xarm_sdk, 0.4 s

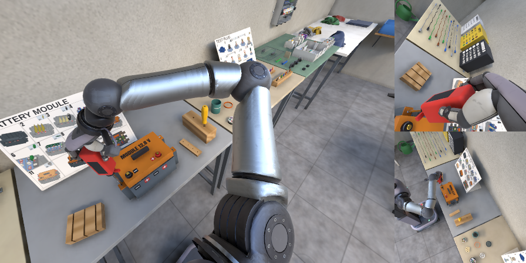R 448 -47 296, 10 -5 -99, 58 82 2, 34, tips 22 16 104, 16 63 105, 2 61 106, -11 59 102. Base. Head -48 49. Camera 102 -60 645, 44 -49 -75, -75 -66 0
arm.set_servo_cartesian([448.4, -47.5, 296.2, 178.8, 6.3, 144.5])
arm.set_gripper_position(358)
arm.move_thumb(21.9, 15.6, 104.2)
arm.move_index(16.1, 63.3, 105.5)
arm.move_middle(1.5, 61.1, 105.5)
arm.move_ring(-11.1, 59.2, 101.9)
base.move(0.0, 0.0, 0.0)
head.move(-48.4, 48.5)

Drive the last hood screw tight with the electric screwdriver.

arm.set_servo_cartesian([449.2, -46.8, 289.2, 179.2, 6.2, 144.0])
arm.set_gripper_position(202)
arm.move_thumb(18.5, 55.5, 87.1)
arm.move_index(16.6, 37.4, 97.5)
arm.move_middle(3.2, 48.9, 101.5)
arm.move_ring(-11.1, 54.2, 100.9)
base.move(0.1, 0.1, 0.0)
head.move(-48.2, 48.4)
